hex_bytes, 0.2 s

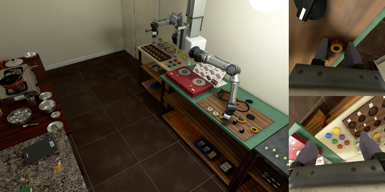R 116 1026 2438, 0 100 0, -7 0 100, 94. L 752 1353 1285, -1 100 0, -67 0 -74, 40. Base. Camera 2165, -1 63 78, 100 1 0

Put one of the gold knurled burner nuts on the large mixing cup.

8008008008008008000007FF80480B800800800942800800800
